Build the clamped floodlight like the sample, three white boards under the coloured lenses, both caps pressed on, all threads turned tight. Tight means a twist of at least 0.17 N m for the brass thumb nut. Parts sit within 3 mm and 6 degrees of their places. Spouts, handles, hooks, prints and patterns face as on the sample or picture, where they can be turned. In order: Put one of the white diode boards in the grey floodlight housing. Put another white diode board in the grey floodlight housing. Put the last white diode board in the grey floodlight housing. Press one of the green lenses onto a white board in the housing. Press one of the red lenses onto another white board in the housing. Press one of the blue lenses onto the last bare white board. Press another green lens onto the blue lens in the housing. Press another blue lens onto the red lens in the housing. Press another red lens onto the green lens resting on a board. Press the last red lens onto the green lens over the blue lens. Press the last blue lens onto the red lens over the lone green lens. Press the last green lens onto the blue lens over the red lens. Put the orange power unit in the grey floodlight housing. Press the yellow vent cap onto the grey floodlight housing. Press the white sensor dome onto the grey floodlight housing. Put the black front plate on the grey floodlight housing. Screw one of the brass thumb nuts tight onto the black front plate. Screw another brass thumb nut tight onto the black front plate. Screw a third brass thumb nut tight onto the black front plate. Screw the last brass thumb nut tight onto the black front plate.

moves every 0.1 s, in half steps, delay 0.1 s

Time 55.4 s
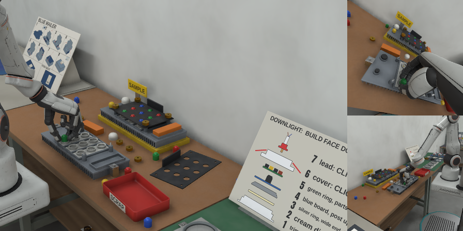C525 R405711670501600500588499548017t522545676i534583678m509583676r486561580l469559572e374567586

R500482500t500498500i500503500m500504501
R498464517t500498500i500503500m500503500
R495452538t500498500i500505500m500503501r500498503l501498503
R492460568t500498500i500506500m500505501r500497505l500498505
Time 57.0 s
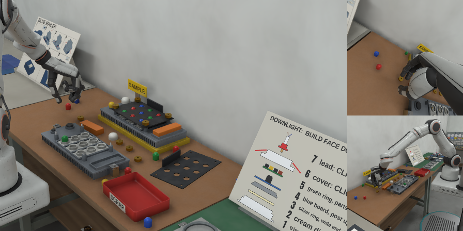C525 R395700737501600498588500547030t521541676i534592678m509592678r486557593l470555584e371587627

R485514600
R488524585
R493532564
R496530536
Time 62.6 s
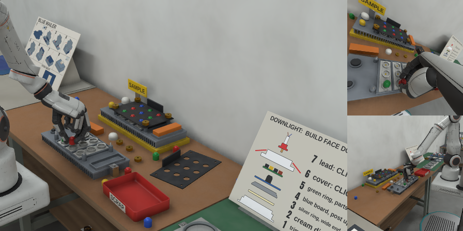C525 R415707659501600500599499515015t522547677i534583678m509583678r486561579l469559572e375566581

hold
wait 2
R500498500
R500500502
hold
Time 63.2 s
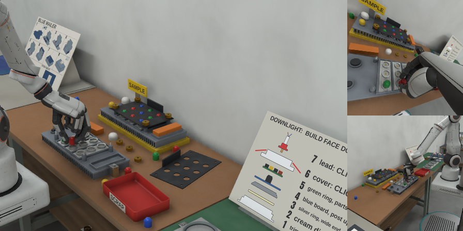C525 R415707659501600500599499515015t522547677i534583678m509583678r486561579l469559572e375566582

hold
R501498498
Rm499494497
R500500498
R500504498
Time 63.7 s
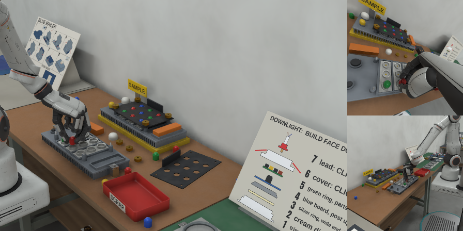C525 R415707659501600500599499514015t522547677i534583678m509583678r486561579l469559572e375566582

R500506498
R500508498
R500508498
R501508498
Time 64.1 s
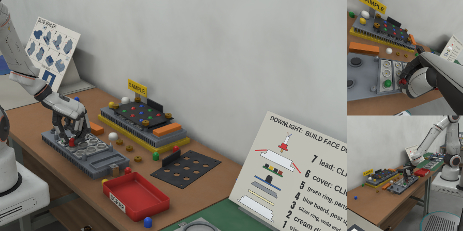C525 R414709659501600500599499514014t522547677i534582678m509583678r486561579l469559572e375567583

R501506498
R501506498
R500508498
R500508500
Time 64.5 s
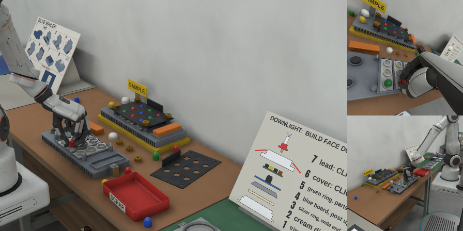C525 R414711659501600500599499514014t522546677i534582678m509583678r486561579l469559572e375567585

R500508498
R500506498t500510497m500496499
hold
hold
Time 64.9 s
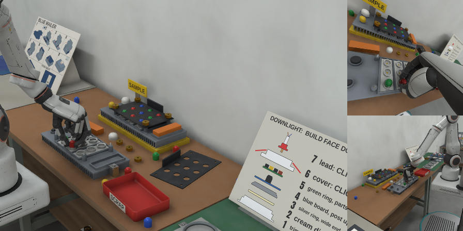C525 R415711659501600500599499514014t522546677i534582678m508582676r486561579l469559572e375567586

Rt500505499i500498500m500498500
R501504498t500500501i500499500m500499500
Rt500499500i500501500m500501500
R500502498t500499500i500502500m500502500
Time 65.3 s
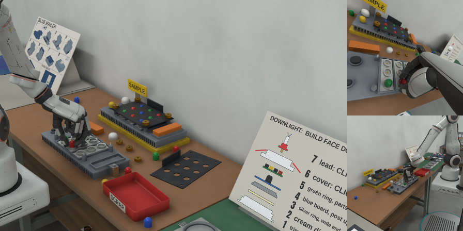C525 R415711659501600500599499514016t522544677i534582678m508582676r486561579l469559572e375567586

R500494498t500499499i500504500m500504500
R500482500t500498500i500504500m500504501
R499464513500496502500m500504501
R495454530500492502500i500504500m500503501r500497504l500499502
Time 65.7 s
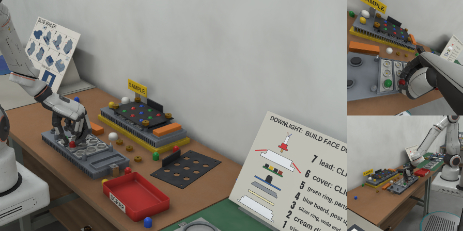C525 R414709660501600500599499515021t522543677i534586678m508586677r486561579l469559572e375567584

R492460560500488500500t499498500i500506500m500506501r500497509l501497508
R490474587500482500500r500498506l501498506
R488486602500478500500r500499504l502497505
R486492602502476500500r500500503l501498504
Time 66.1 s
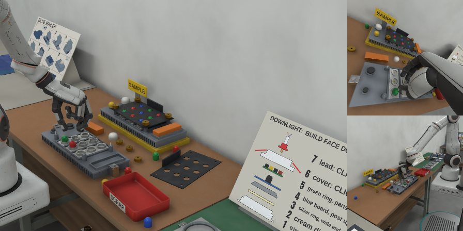C525 R412701675501600499597500526029t522541677i534592678m508591678r486558587l469557579e375567585

R485494600502476500500l501498504
R486496602502476500500r500500503
R486498602502474501500r500500503l500500502
R487498600504472501500r500500503l500501502
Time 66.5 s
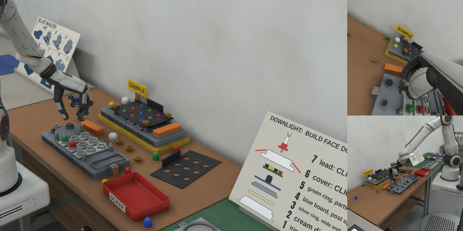C525 R409700698501600499590500543030t521540677i534592678m508592678r486557590l470554582e375571599

R487496600504472501500r500500503
R485498600502472500500
R486498602504472499500
R488498602504472501500
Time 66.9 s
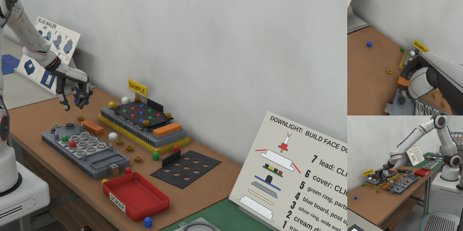C525 R406700720501600498579500561030t521540677i534592678m508592678r486557593l470555584e376576611

R488496602504472501500
R488496602504474501500
R485496600504474501500
R486498602504474501500
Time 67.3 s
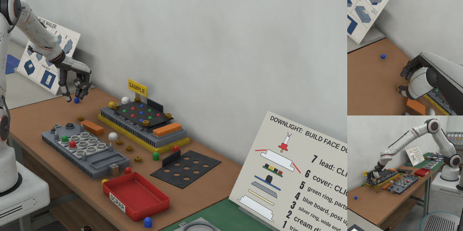C525 R403700743501600499565500576030t521540677i534592678m508592678r486557594l470555584e377585624

R487500600504474499500
R488502602504476499500
R487508600504478501500
R486516596504478501500
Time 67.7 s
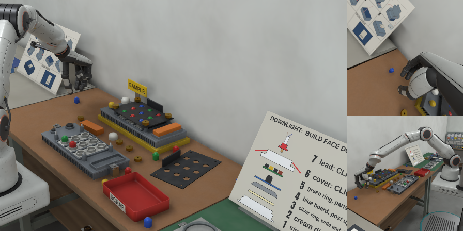C525 R400701766501600499550501587030t521540677i534592678m508592678r486557594l470555584e379598637

R490526577504482501500
R493532557504486501500
R497530532504492501500
R499524513
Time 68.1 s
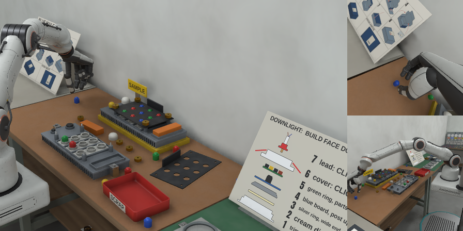C525 R398707782501600499538501592030t521540677i534592678m508592678r486557594l470555584e380616649

hold
R500502498
hold
hold
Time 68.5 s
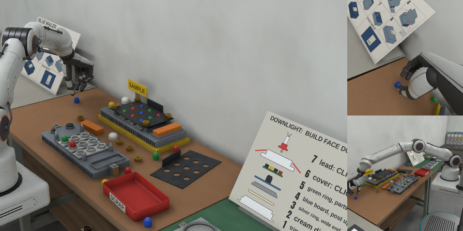C525 R398709783501600500538500593030t521540677i534592678m508592678r486557594l470555584e380620650

hold
hold
R501496496
hold
R499496496
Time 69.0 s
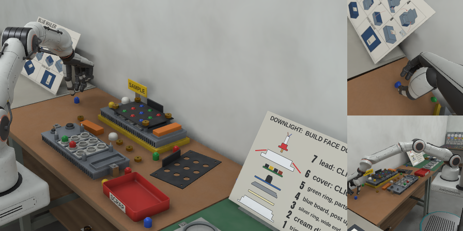C525 R398709783501600500538500593030t521540677i534592678m508592678r486557594l470555584e380619650

hold
hold
hold
R501508496
R501520496
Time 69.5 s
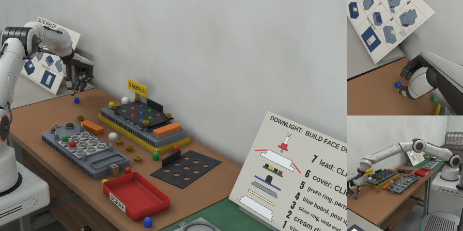C525 R397709783501600500538500593030t521540677i534592678m508592678r486557594l470555584e380619650

R499530496
R500532498
R500526498
R501520496t500504500i500497500m501498500
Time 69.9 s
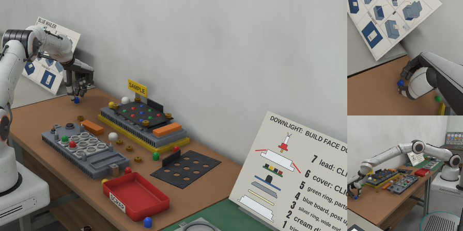C525 R397716782501600500538500593030t521540677i534592678m508592678r486557594l470555584e380622651

R499510496t500506500i500495500m501495500
R500504498t500506500i500495500
R500500498t500506500i500495500m500495500
Rt500505500i500495500m500495500
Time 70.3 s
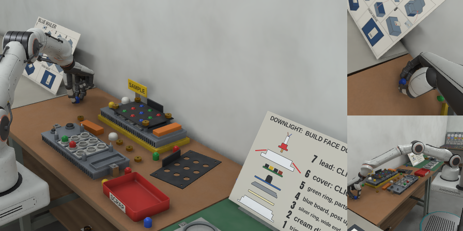C525 R397719782501600500538500593020t522546677i534588678m509588678r486557594l470555584e381623652

Rt500502500i500495500m500495500
Ri499499500m500499500
Rt500506498i499498499m499498499r500500499
Rt501511497i499497499m499497498r500500496l500501497
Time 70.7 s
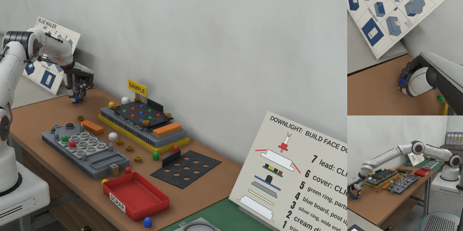C525 R397719782501600500538500593017t521547678i534585679m509585679r486557594l470555584e381623652

Rt501513496i499495498m499495497l501501496
Rt501511497r500500496
Rt500511497i499494498r500500496l501501496
Rt500508498i499496499m500496499r500500496
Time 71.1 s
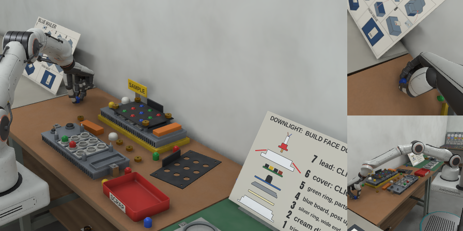C525 R397719782501600500538500593014t522549677i534585678m508585678r486557589l470556581e381623652

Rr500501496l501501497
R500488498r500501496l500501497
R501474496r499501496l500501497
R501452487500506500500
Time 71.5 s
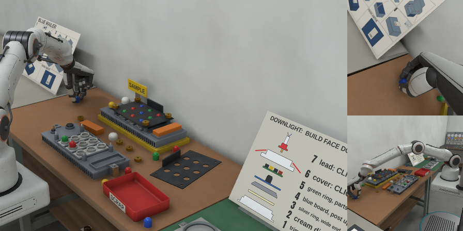C525 R397718782501600500538500593015t521549677i534585678m509586678r486558584l470558576e380623652

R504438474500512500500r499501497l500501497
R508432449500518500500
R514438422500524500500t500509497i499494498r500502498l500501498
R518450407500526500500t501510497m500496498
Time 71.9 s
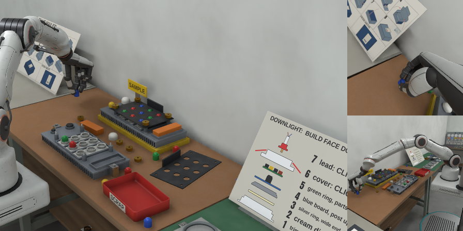C525 R399705774501600501548499588007t522554676i533582678m508583677r486559581l469559573e380611646

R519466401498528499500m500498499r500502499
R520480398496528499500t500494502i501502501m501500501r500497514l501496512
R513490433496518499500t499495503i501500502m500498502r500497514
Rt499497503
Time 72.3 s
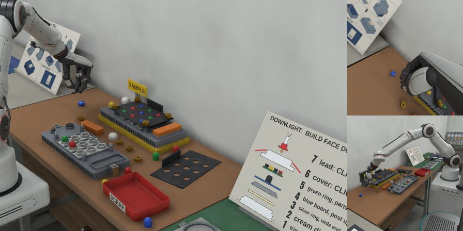C525 R403699754501600502564498577003t522556675i533580677m509581677r486558587l469556578e378592632

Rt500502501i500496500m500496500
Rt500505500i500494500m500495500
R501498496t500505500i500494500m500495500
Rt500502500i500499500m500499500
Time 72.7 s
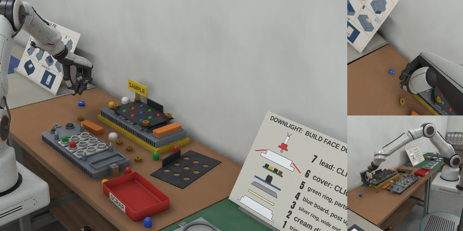C525 R403699753501600500565499576000t521557677i534576678m509576678r486557594l470555585e378592632

Rt500505499i499498499m500498499r500500499l501500499
R500496498t500500499i500505501m500497497
Rt499481504i500526505m499487485
Rt500464505i496551504m498480460
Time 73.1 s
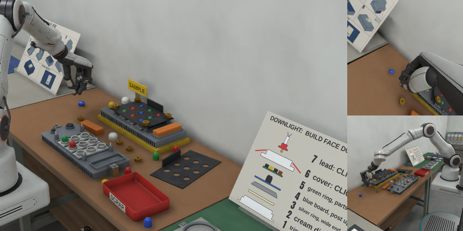C525 R403699753501600500565499576000t521559676i533577679m509574676r486557593l470555584e378592632

Rt500435500i491558499m499488442
Rt501447496i488547493m501500446r500500501l500500501
Rt501465495i492526494m502504473
Rt500483496i496511496
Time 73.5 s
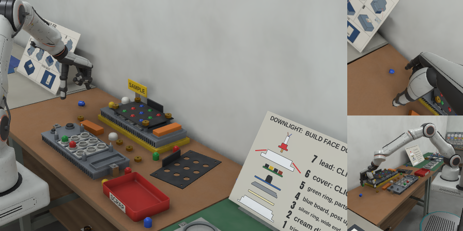C525 R403699753501600500565499576084t522495678i524642678m508559612r486557593l470555584e378592632

Ri499503499m501502496
hold
Rt500501500i500498500
R500498498t500507501i500491501
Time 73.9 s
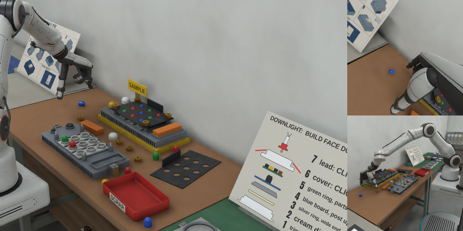C525 R403699753501600500565499576099t521484675i522647677m509562605r486557594l470555585e378592632

R502498501502500501500t500513501i500490501
R503498505503498503500t500515501i500488501
R504498507503496503500t500513500i500487500
R505498511505496505500t500512500i500488500
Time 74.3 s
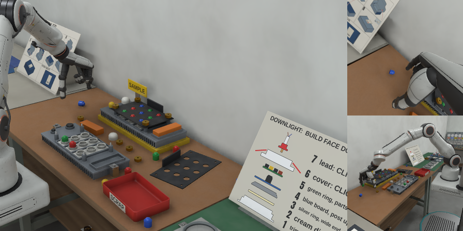C525 R403699755500600501564499577077t522499677i522633678m509562605r486557594l470555585e378592632

R505498513506496507500t500513500i500489500
R507498513506496507500t500513500i500488500
R507498513506494507500t500511500i500488497
R507500513506494507500t500509497i499488491
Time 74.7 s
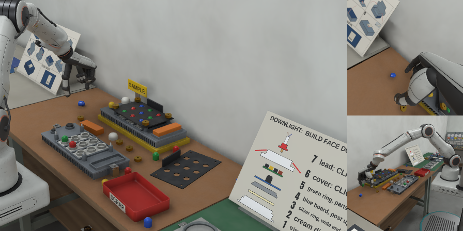C525 R404699758495600504561500579053t522515677i522617678m509562605r486557594l470555585e380593633

R507500511506496509500t500509491i501488482
R507502511506496509500t501510484i502489482
R507502511508494506500t500507486i502490488
R504502509506494507500i501496495
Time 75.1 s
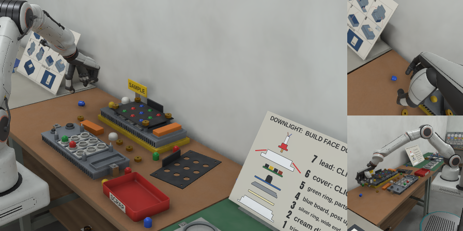C525 R406700761489599508558500582032t522528665i523601659m509562605r486557594l470555585e383594634

R504502509506496507500t501506492i500497499
R507502511506496509500i500497500
R506504509506496509500t501504496
R506506507506494507500
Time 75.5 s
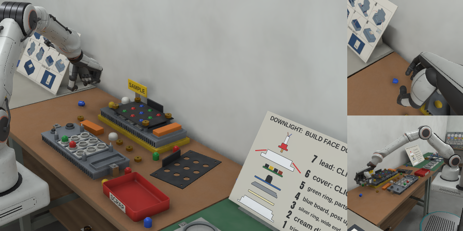C525 R406701765483598511555500584023t523534655i524596657m509562605r486557594l470555585e385596635

R506506507506494507500t500501500i500499500
R506506507506496509500
R506508507506496509500t501504499i501497499m500500499r500500498l500500499
R504508507506494507500t501504500i500499500m500500501r499500500l501500500
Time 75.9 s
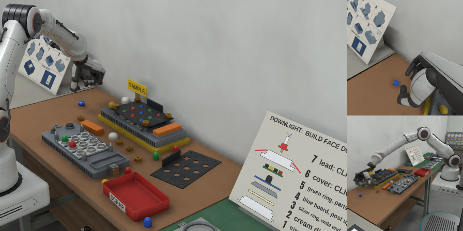C525 R407703767477596514551500586021t523535655i524595657m509562605r486557594l470555585e388598636

R503506505506496507500t500502500i500498499m499500500r500500499l500500499
R505508503504496509500t500501500i499501500m500500501r500500501l500500501
R505512503504494509500t500501500i500501500
R503512505506494509500
